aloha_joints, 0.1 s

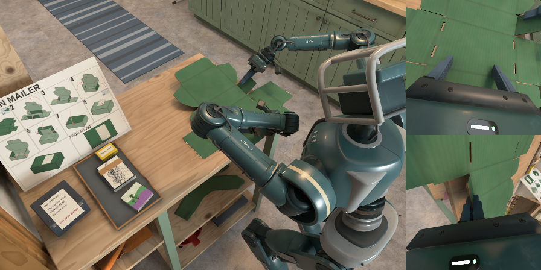R joints 106 46 -110 88 -47 47 17, 559 -126 888, 22 67 -71, -21 74 64, 3. L joints 110 12 -107 133 -127 93 -56, 387 13 868, 76 -3 -65, -3 -100 0, 90. Torso joints 244. Base. Camera -90 662 1761, 48 -41 -77, -67 -75 -2
[1.919, 0.206, -1.876, 2.329, -2.220, 1.618, -0.980, 0.82, 1.847, 0.802, -1.926, 1.538, -0.820, 0.812, 0.297, 0.03, 0.244, 0.000, 0.000, 0.000]

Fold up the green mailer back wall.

[1.903, 0.220, -1.887, 2.324, -2.217, 1.590, -0.985, 0.82, 1.670, 0.924, -1.743, 1.593, -0.720, 0.754, -0.099, 0.04, 0.243, 0.000, 0.000, 0.000]
